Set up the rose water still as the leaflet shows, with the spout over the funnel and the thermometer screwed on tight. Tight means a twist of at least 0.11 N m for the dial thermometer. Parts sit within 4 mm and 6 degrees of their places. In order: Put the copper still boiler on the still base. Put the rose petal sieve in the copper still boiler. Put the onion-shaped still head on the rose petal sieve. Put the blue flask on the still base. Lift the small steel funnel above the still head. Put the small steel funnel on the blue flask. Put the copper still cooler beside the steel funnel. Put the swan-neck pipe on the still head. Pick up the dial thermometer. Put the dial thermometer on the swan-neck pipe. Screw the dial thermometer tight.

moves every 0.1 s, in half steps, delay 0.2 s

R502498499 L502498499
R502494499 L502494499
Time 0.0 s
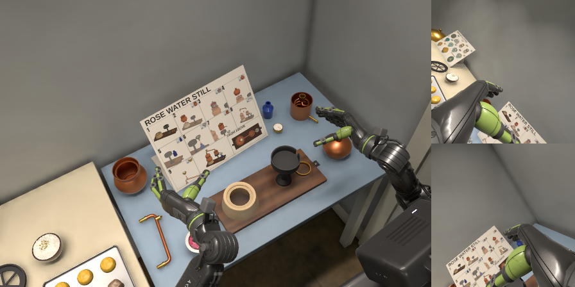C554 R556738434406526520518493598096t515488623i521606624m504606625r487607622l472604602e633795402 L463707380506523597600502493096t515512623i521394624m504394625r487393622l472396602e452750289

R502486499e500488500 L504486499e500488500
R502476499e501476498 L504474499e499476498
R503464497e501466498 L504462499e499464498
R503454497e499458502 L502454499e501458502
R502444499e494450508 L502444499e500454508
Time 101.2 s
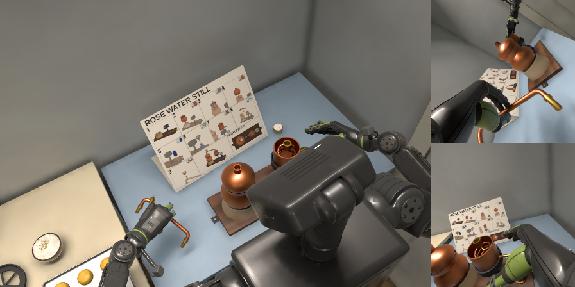C554 R557763435418555484477494597096t515488623i521604625m504606625r488607621l472604602e638749353 L440784390503578562438550439007t515466624i524445625m505445625r490458556l478459551e420740274

L514474504517486495500
L509478503512492497500
L505488503
hold
hold
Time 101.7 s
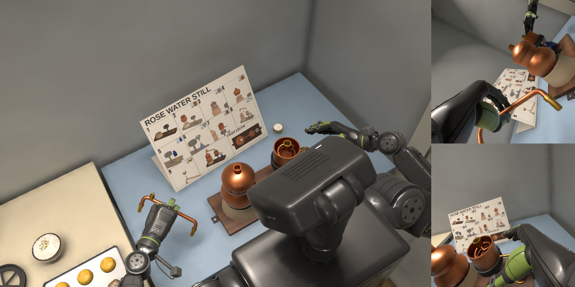C554 R557763435418555484477494597096t515488623i521604625m504606625r488607621l472604602e638749353 L443778392497567574449563441007t515466624i524445625m505445625r490458556l478459551e428747270

hold
L501498498
hold
B500496500
B500484500
B499470500
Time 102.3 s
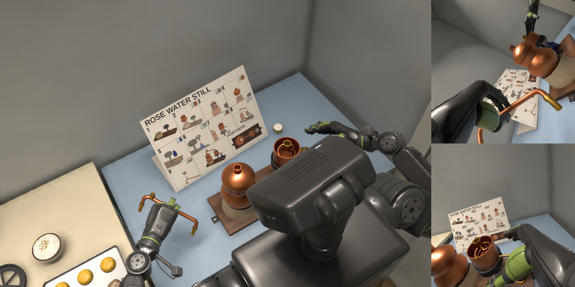C554 R557763435418555484477494597096t515488623i521604625m504606625r488607621l472604602e638749353 L444777392497567574449563442007t515466624i524445625m505445625r490458556l478459551e428747269

B499463500
Li497512495r500499500 B499464500
B499474500
hold
hold
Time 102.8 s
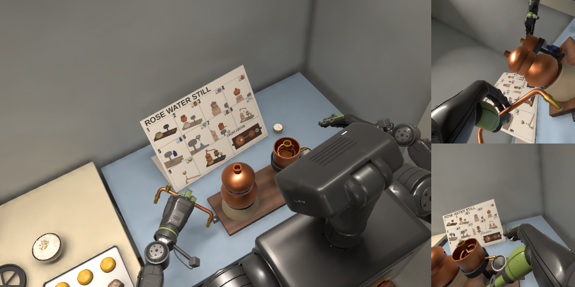C554 R571764443418555484477494597096t515488623i521604625m504606625r488607621l472604602e651749360 L458777399497567574448563442007t515466624i524445625m505445625r490457556l478459551e441747277

hold
hold
hold
hold
hold
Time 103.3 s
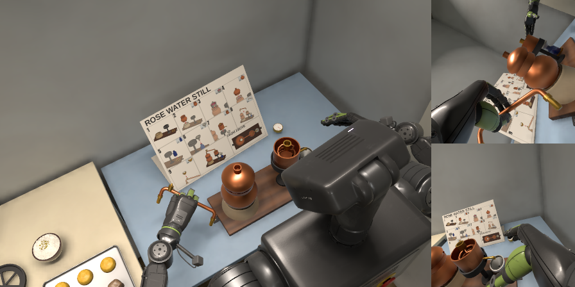C554 R571763443419556484477494597096t515488623i521604625m504606625r488607621l472604602e653749361 L458778399498567574449563442007t515466624i523445625m505445625r490457556l478459551e443747277

hold
hold
hold
L500484500502498499500
L503464503504498499500
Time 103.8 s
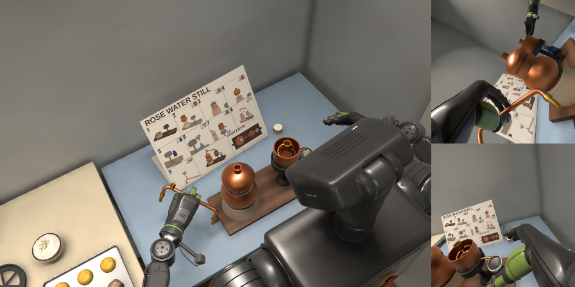C554 R573763444418555484477494597096t515488623i521604625m504606625r488607621l472604602e653749362 L459777400497567574449563442007t515466624i523445625m505445625r490457556l478459551e443747278

L504440507508494498500
L505422509512492497500m500508496
L508408512515488495500
L511402517519484494500
L519400521523482493500e479482521
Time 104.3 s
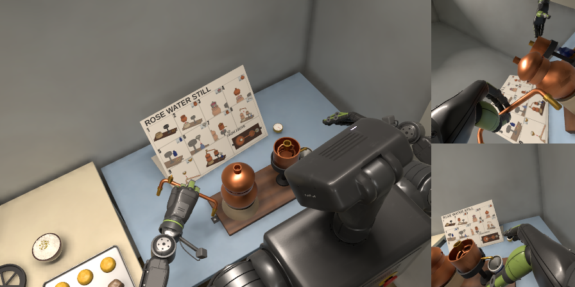C554 R573763444418555484477494597096t515488623i521604625m504606625r488607621l472604602e653749361 L460765401496563578452567443007t515466624i523445625m505445625r490457556l478459551e439742277

L526402524527480494500
L533410528529480493500
L543418531531478491500
L555440530529478491500
L567464528529478493500e578602565
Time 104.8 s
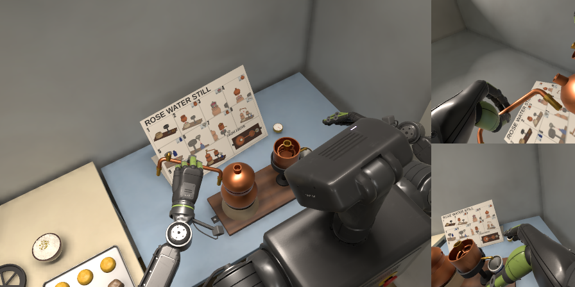C554 R573763444418555484477494597096t515488623i521604625m504606625r488607621l472604602e653749361 L465739408484545588466581452007t515466624i523445625m506445625r490457556l478459551e435740285

L583486527529478493500e619618563
L597502523529478491500e646610557
L605510523529478491500e653586550
L604514521527480492500e632554550
L602518520525482494500e607532552
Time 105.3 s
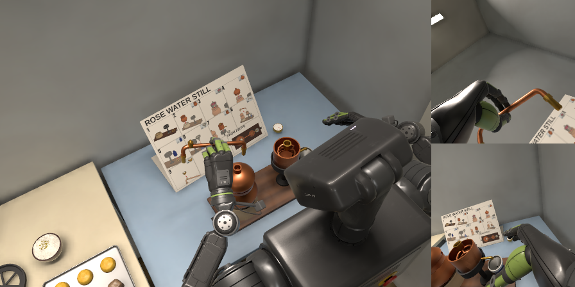C554 R573763444418555484477494597096t515488623i521604625m504606625r488607621l472604602e653749361 L487730417466520592483595473007t515466624i523445625m506445625r490457556l478459551e468770304

L595522518522484496500e587518553
L579526514517488495500
L562530511513492496500
L537532506510494499500
L516526504
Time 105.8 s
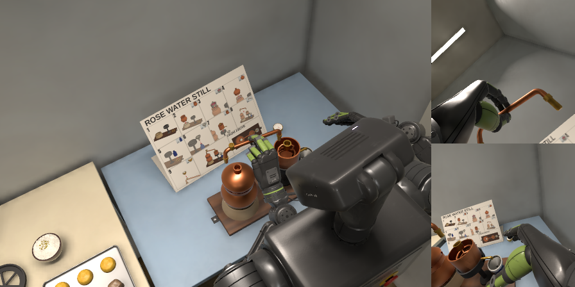C554 R573763444418555484477494597096t515488623i521604625m504606625r488607621l472604602e653749362 L511735421453505588491599490007t515466624i523445625m506445625r490457556l478459551e488775315

L502514501
hold
hold
hold
hold
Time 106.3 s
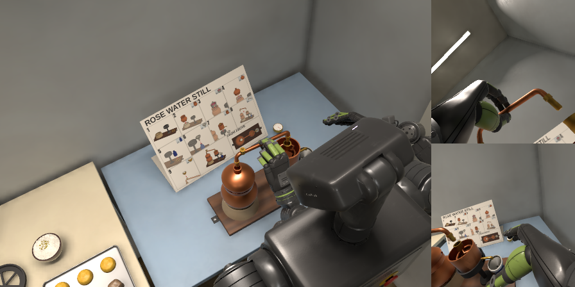C554 R573763444418555484477494597096t515488623i521604625m504606625r488607621l472604602e653749361 L516741422451501587492600494007t515466624i523445625m506445625r490457556l478459551e492775318

hold
L498500499
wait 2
L498498499
hold
L498498501
L498502501
L498504501498500499500
L500506500496500499500
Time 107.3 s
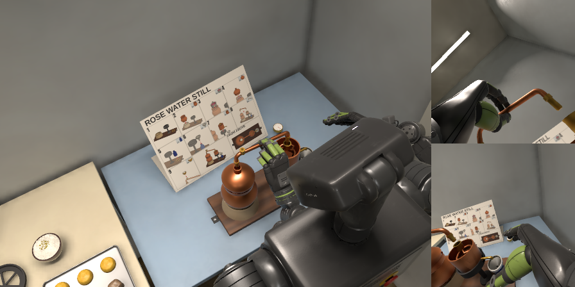C554 R573763444418555484477494597096t515488623i521604625m504606625r488607621l472604602e653749362 L516741423451501587492599494007t515466624i523445625m506445625r490457556l478459551e492775318

L500506500496500501500
L498508501
L498512499
L498516499
L499518498
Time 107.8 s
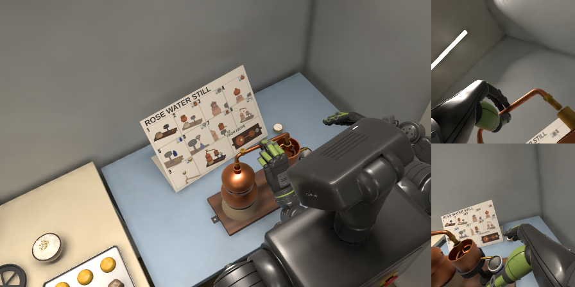C554 R573763444418555484477494597096t515488623i521604625m504606625r488607621l472604602e653749362 L516744423451504587492599491007t515466624i523445625m506445625r490457556l478459551e492775317

L499514498
L498510499
L498506499
hold
hold
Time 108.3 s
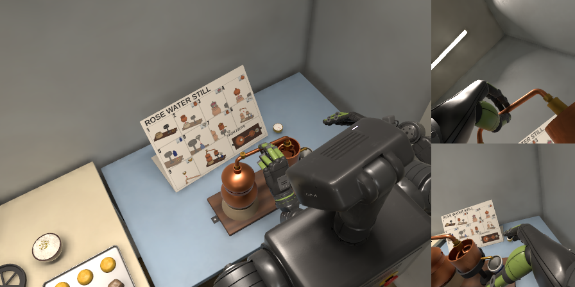C554 R573763444418555484477494597096t515488623i521604625m504606625r488607621l472604602e653749362 L516748423451503587492599491007t515466624i523445625m506445625r490457556l478459551e492775317

Lt501484495i498510496m500506497
Lt500495499i499503499m500502499
Lt500501500i500499500m500499500
Lt500503500i500497500m500497500
Lt500504500i500495500m500495500
Lt500511500i500486500m500487500r500502503l500500503
Lt500508499i500488500r500501503l500501503
Lt500504500r500502507l501502506
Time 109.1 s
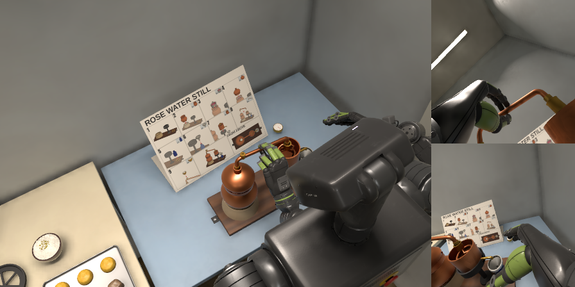C554 R573763444418555484477494597096t515488623i521604625m504606625r488607621l472604602e653749362 L516748423451503587492599491013t515470625i523442625m506441625r490457556l478459551e492775317

Lr500500504l500501503
Lr500500504
Lr500500502l500500502
Lr500500502
hold
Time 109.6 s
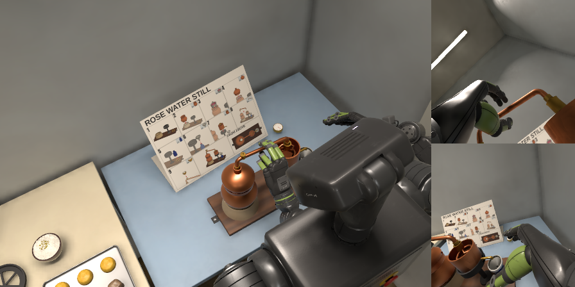C554 R573763444418555484477494597096t515488623i521604625m504606625r488607621l472604602e653749362 L516748423451503587492599491032t515477625i523430625m506430625r490459563l478460556e492775317

Lr500501501l500500502
Lr500501501
hold
Ri501502499r500498500 Lr500500501
Rm501500500r500480501l500492504 Ll501501500
Ri502502499m502500500r501449487l503464506
Ri502503499r502438458l507440486
Ri502504499r502457449l506447460
Rl508474455
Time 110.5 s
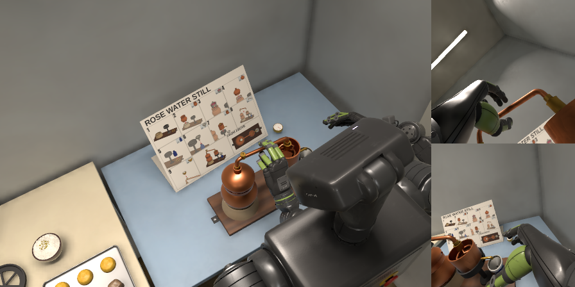C554 R573763444418555484477494597096t515488623i522602626m505606625r488582621l473591608e653749362 L516748423451503587492599491032t515477625i523430625m506430625r490460566l479461560e492775317

hold
hold
R499506511t500510502i500494501m500494500r500501495l500500495 L506498486
R499516523501500498500t500516501i500488501m500488500 L513496473e504502484
R494530537503498495500t500515501i500487501m500489500 L515496460498500499500e503502474
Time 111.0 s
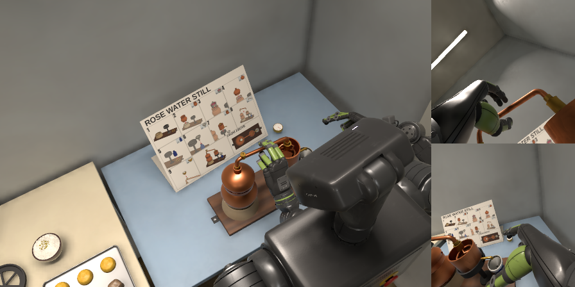C554 R573763444418555484477494597096t515488623i524606624m506606625r490539570l479539563e653749361 L516748423451503587492599491032t515477625i523430625m506430625r490460566l479461559e492775317

R486544550504496493500t499510500i500489500m501489500 L507492452495500497500
R474556560505494490500i500489500m501488500 L478482448489504493500
R464564561506492486500t500506500i500491500m500489500 L447472449485506490500
R454562557508490483500i500497500m500495500 L420470457480510487500e454492428
R448562557509488481500i500498500m500497500 L406476463475512485500e445486433
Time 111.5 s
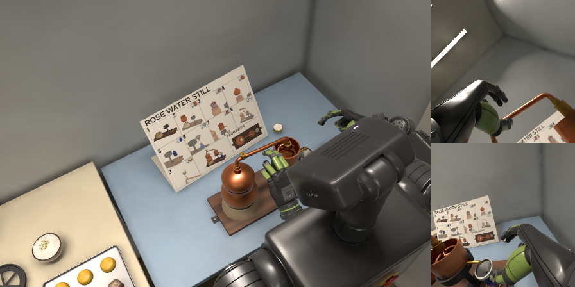C554 R570774455422560483473493596068t515506625i523587626m507589626r490540566l479539560e649752373 L517746412452509587494599487032t515476625i523430625m506430625r490460566l479461559e491776307

R441560553510486478500t500501500 L406490478472512483500e442482446
R433556549512484476500t500509499i500494499m500494499r500500498l500501498 L410508493472512483500e437476464
R430550544515482473500t500503500i500499500m500498500r501500500l500501500 L416530504472512483500
R428544540516478470500t499500500i500501500m500501500r500500501 L418546512474512483500
R436534538518478470500t500496500 L428556509476510484500
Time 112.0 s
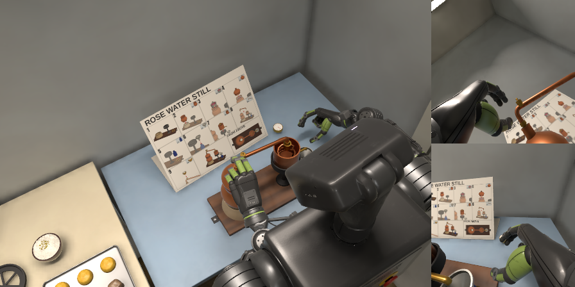C554 R556792470437574479459491591055t515512624i523581626m506581625r490540565l479539559e634756393 L494744405465536586505593463032t515476625i523430625m506430625r490460566l479461559e476771291

R442526536520480469500 L438558502482506489500
R452518535521482467500t500499500 L457546496489504493500
R462510534521482467500 L475530495493502496500
R469502536522482468500 L491514497
R473498537522484468500 L498502499
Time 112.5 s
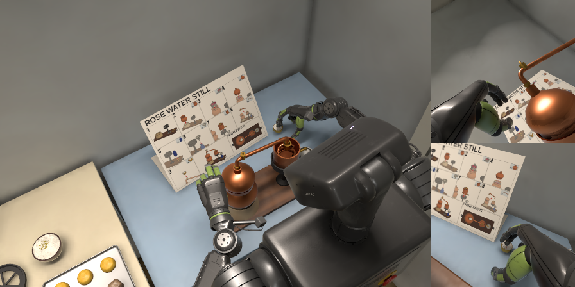C554 R540802481466592482439493579056t515511624i523582626m507582625r490540566l478540560e615754410 L477759407477556580512583445032t515476625i523430625m506430625r490460566l479461559e459763286

R481496535519486471500
R486492529518488476500
R490492515513492481500
R493494504509496489500
R496494501505498494500
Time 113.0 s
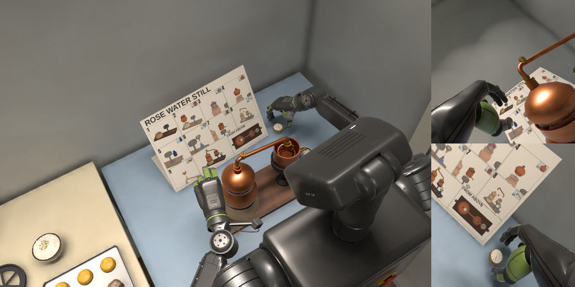C554 R535803492494600497426498568056t515511624i523582626m507582625r490540566l478540560e602749419 L475761407478557579512582444032t515476625i523430625m506430625r490460566l479461559e458762285

hold
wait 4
L501498498
L503498497
hold
hold
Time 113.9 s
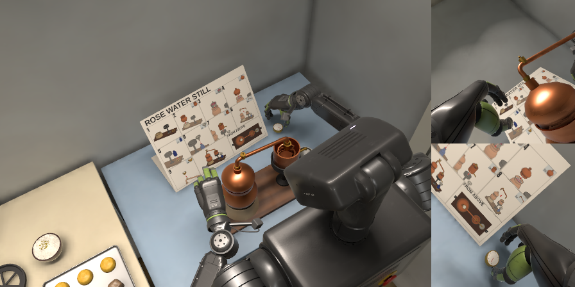C554 R534802493500600501425500566056t515511624i523582626m507582625r490540566l478540560e601748420 L475761407478557579512582444032t515476625i523430625m506430625r490460566l479461559e458762285

hold
R501510498
R501522498
R501534498
R501536498
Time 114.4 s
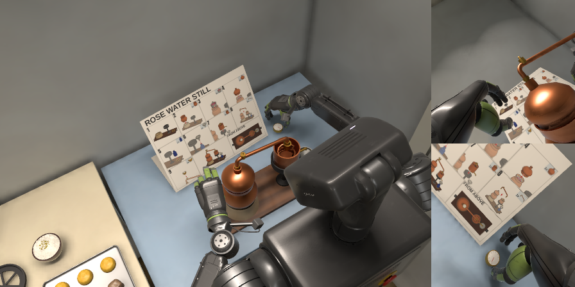C554 R534804493500600500425500566056t515511624i523582626m507582625r490540566l478540560e600748420 L476761407478557579512582444032t515476625i523430625m506430625r490460566l479461559e458762285

R501532498
R501522498
R499510498
hold
hold
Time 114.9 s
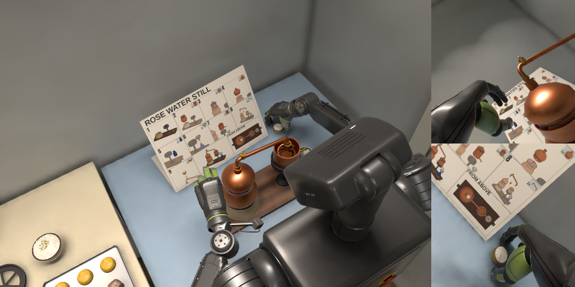C554 R534813493500600500425500566056t515511624i523582626m507582625r490540566l478540560e597750419 L476761407478557579512582444032t515476625i523430625m506430625r490460566l479461559e458762285

Rt500505500i500495500m500495500
hold
Rt500505500i500495500m500495500
Rt500504500i500495500m500495500
Rt500504500i500495500m500495500
Rt500504500i500494500m500495500
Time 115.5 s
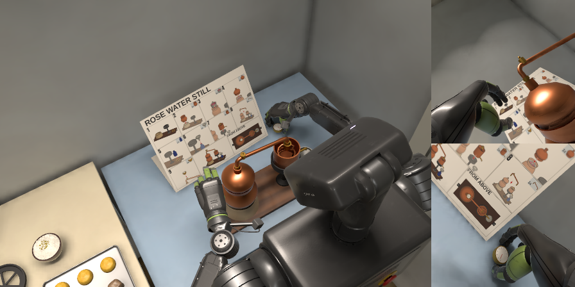C554 R534813493500600501425500566047t515516624i523577626m506577625r490540566l478540560e597750419 L476761407478557579512582444032t515476625i523430625m506430625r490460566l479461559e458762285

Rt500504500i500494500m500495500
Rt500504500i500494500m500495500
Rt500505500i500494500m500495500
Rt500503499i500498499m500499499
Rt501510498i500496498m500497498r500500498l501500498
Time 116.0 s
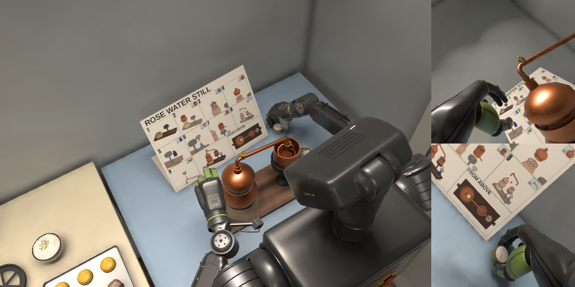C554 R534813493500600501425500566035t515520625i524569626m506570625r490540566l478540560e597750419 L476761407478557579512582444032t515476625i523430625m506430625r490460566l479461559e458762285

Rt501516496i499493498m500494497r500500497
R501496498t501518496i499492498m499492498l501500497
R501486498i499491498r500500497
R500476500m499491498r500500497l500500498
R500464500r500500497l500500498
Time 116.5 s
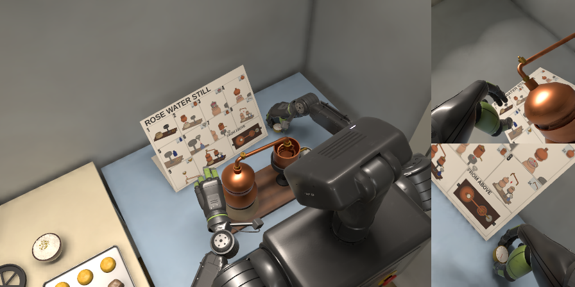C554 R534813493500600501425500566032t515522624i524568625m506569625r490540564l479540558e597750418 L476761407478557579512582444032t515476625i523430625m506430625r490460566l479461559e458762285

R499456498t502517496m500492497r500500497l500500498
R501462498
R501472498r500501497l500501498
R499484498
hold
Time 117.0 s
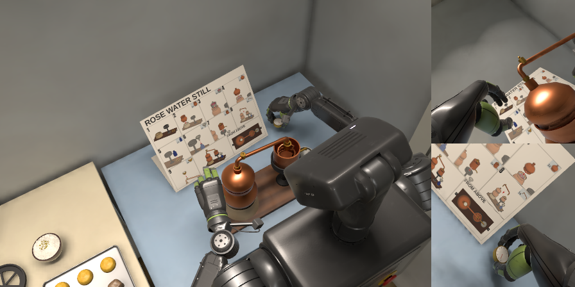C554 R535805493500600501425500566031t515522624i524568625m506569625r490540560l479540554e600748419 L476761407478557579512582444032t515476625i523430625m506430625r490460566l479461559e458762285

Rr500501498l500501498
hold
R499496496
R497486488500498500500r499501499
R493476475500494500500
R488458460500488500500
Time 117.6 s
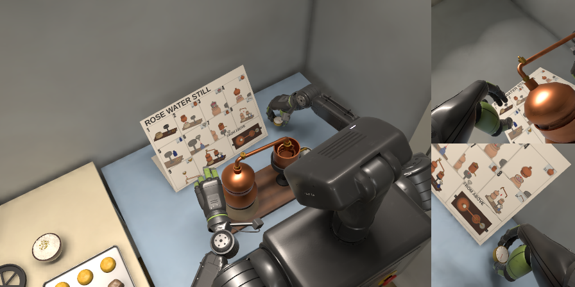C554 R534803493500600501425500566031t515522624i524568625m506569625r490541556l478542551e601748420 L476761407478557579512582444032t515476625i523430625m506430625r490460566l479461559e458762285

R482444445500482500500
R474432435500474500500
R471428429500468500500
R470426428500462500500 L499498498
R470426428500458500500
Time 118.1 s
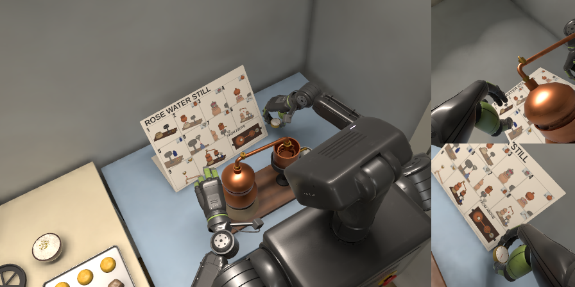C554 R530791481500600501416499555031t515522624i524568625m506569625r490542556l478542551e607748419 L476761407478557579512582444032t515476625i523430625m506430625r490460566l479461559e458762285

R468424426498456501500
R468424428498454501500
R468424428500450500500
R468424428500448500500
R468422428498448501500
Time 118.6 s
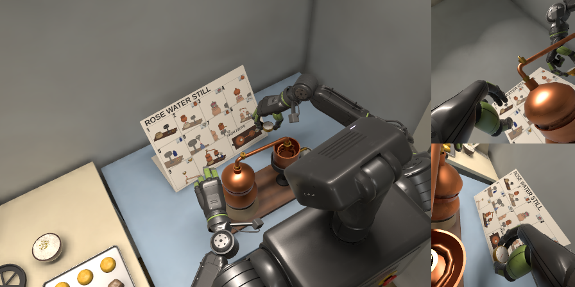C554 R521771462499600501402499519031t515522624i524568625m506569625r490542556l478542551e607744422 L475761407478557579512582444032t515476625i523430625m506430625r490460566l479461559e458762285

R469422426498450501500
R469424426500450500500
R468424426500450500500
R468426428498454501500
R468426428498456501500
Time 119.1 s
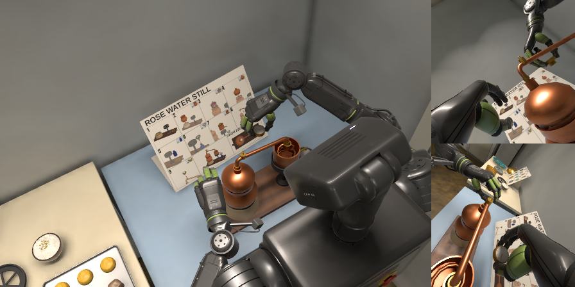C554 R513751443498600501404499471031t515522624i524568625m506569625r490542556l478542551e598737428 L475761407478557579512582444032t515476625i523430625m506430625r490460566l479461559e458762285

R470432428500460500500
R470442428500464500500
R475460437499470498500
R480476447500476500500e463476503
R487500464498484501500e491484505
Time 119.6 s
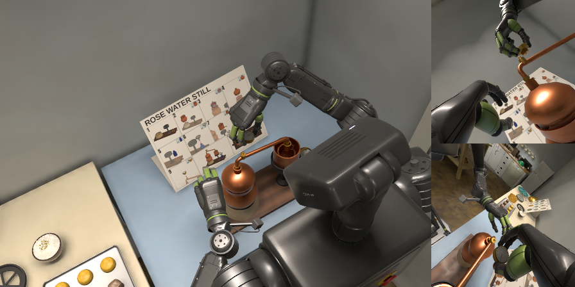C554 R504733423498600501423499436031t515522624i524568625m506569625r490542556l478542551e581728432 L475761407478557579512582444032t515476625i523430625m506430625r490460566l479461559e458762285

R494514481498490501500
R500512494
hold
hold
hold
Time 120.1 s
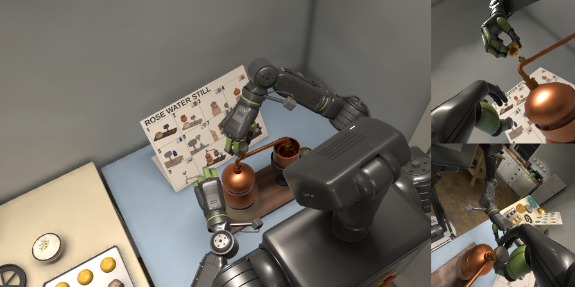C554 R500733415499600500433499426031t515522624i524568625m506569625r490542556l478542551e576725432 L475761407478557579512582444032t515476625i523430625m506430625r490460566l479461559e458762285

hold
R504498499
hold
R504498499
R504498499
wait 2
R502502499
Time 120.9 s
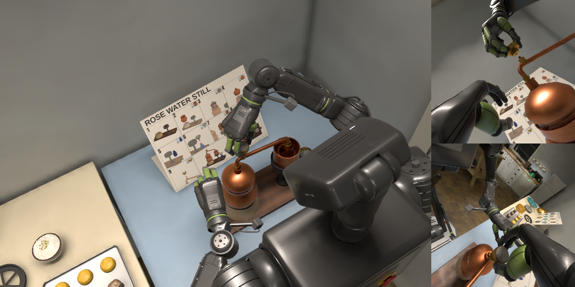C554 R500733415498600500433499426031t515522624i524568625m506569625r490542556l478542551e577726432 L475761407478557579512582444032t515476625i523430625m506430625r490460566l479461559e458762285

R502506501t502517496i498491497r500501500
R502508501
R502508499502500499500
R502508499
R502506499
R504506499
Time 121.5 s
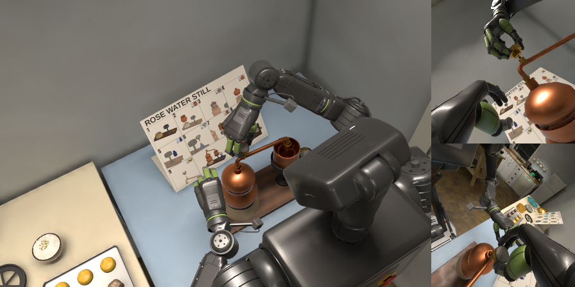C554 R501735415499600500433499426031t515522624i523568625m506568625r490543556l478542551e577726432 L475761407478557579512582444032t515476625i523430625m506430625r490460566l479461559e458762285

R503506497
hold
R502500499
hold
hold
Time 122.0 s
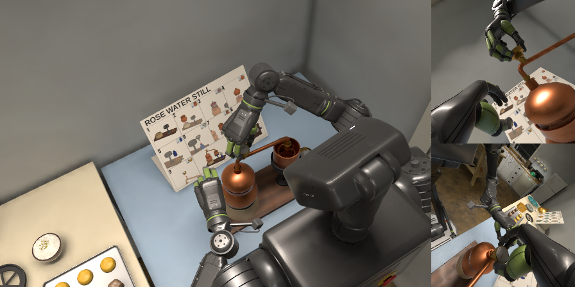C554 R501737415499600501433499426031t516522624i523568625m506568625r490543556l478542551e578727431 L475761407478557579512582444032t515476625i523430625m506430625r490460566l479461559e458762285

R501500498500528500500
R501500498500558500500t501516497i499492499m500493498
R501500498500582500500
R502500499500598500500t501515497m501494498
R502500499501606502500
R501500498501606502500
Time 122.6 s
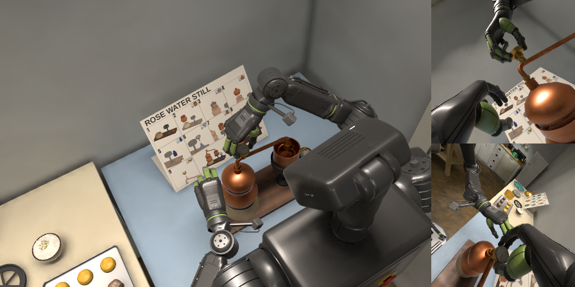C554 R500736415500600501410500456031t515522624i523568625m506569625r490543556l478542551e583729431 L475761407478557579512582444032t515476625i523430625m506430625r490460566l479461559e458762285

R501500498500606500500
R501500498500606500500e452476502
R499500498500606500500e448436515
R499500498500604500500e443408519
R501500498500596500500e441384513
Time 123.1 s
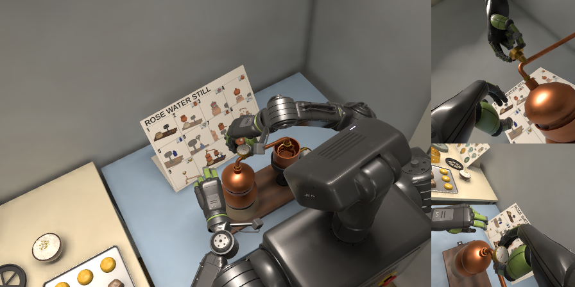C554 R500737415501600501414500551031t514522624i524567625m507569625r490543556l478542551e580728431 L475761407478557579512582444032t515476625i523430625m506430625r490460566l479461559e458762285

R501500498499588498500e448364507
R502500499501582498500t504515497i499493498m499493498e448362495 Le500500500
R502500501502574499500e450388479
R502500499500554500500e465432481
R502500499498526501500
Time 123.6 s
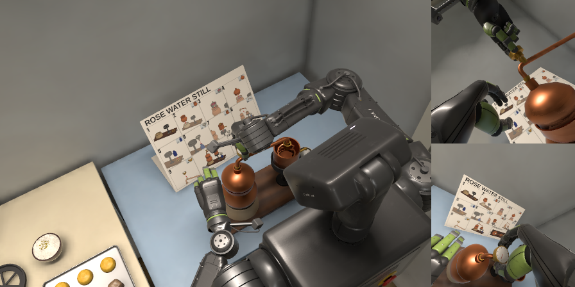C554 R500737416502600501485500599031t514522624i524567625m507569625r490543556l478542551e565696434 L475761407478557579512582444032t515476625i523430625m506430625r490460566l479461559e458762285

hold
hold
hold
R501500496e499488498
R501500496500498500500t502511498i499494499m500495499e499480496
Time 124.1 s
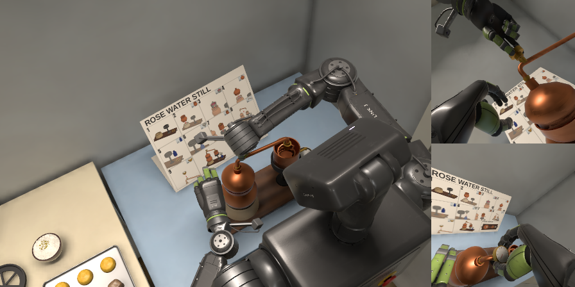C554 R500737416502600500510500599031t515522624i524568625m507569625r490543556l478542551e561688432 L475761407478557579512582444032t515476625i523430625m506430625r490460566l479461559e458762285

Rt501504500i500498500m500498500e501482498
R501500498500496500500t500499500i500501500m500501500
Rt500497500i500503500m500503500
R501500498501494502500t500495500i500505500m500505500e504492501
R504498499501474502500t500494500i500508500m500507500r500498503l501498502e524464503
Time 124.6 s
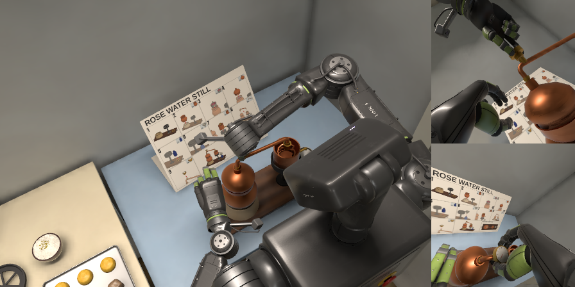C554 R500737416502600500509499600033t515521625i524569626m507570625r490543556l478542551e561684431 L475761407478557579512582444032t515476625i523430625m506430625r490460566l479461559e458763285

R506494500501450502500t500497500i500506500m500505500r500498506l501497503e545442505
R506494500501426502500r500500505l501498505e569460515
R504496499498410501500t500501500r500500503
R502498499498402501500r500500502l500500503e593510525
R502498499501402502500r500500502
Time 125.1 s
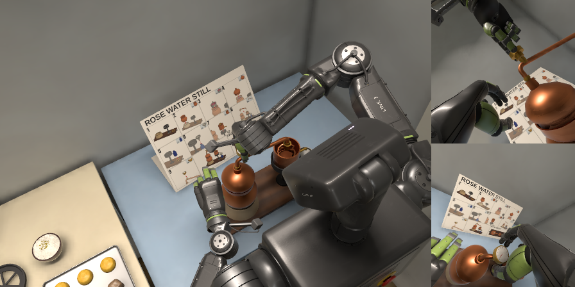C554 R500737416501600501474499597046t515516624i524577626m507577625r490541561l479539554e570675433 L475761406478557579512582444032t515476625i523430625m506430625r490460566l479461559e458762285

R502498499501404502500r500500502l500500502
R501498498500406500500r500500502
R501496498498412501500l501500502
R500496500499416502500r500499501e538520503
R500496500499422502500r500499501e521512502
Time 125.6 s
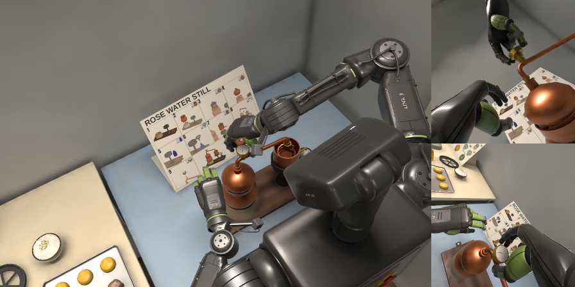C554 R501737416501600501408500539046t515517624i524577626m507577625r490541564l478539558e593680437 L475761407478557579512582444032t515476625i523430625m506430625r490460566l479461559e458762285

R502498499500424500500r500499501
R502498499500424500500
R500498500500420500500
R500498500500412500500
R501500498500408500500
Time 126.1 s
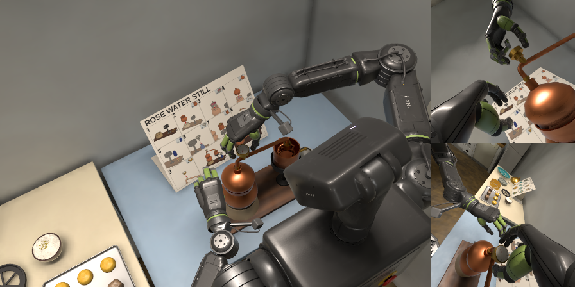C554 R501737416500600501406500465046t515517624i524577626m507577625r490540566l479539559e597686438 L475761407478557579512582444032t515476625i523430625m506430625r490460566l479461559e458762285

R501500498500404500500e427522494
R501498498500402500500
R501498498500402500500
R503498497502412499500e417500479
R503498497502424499500
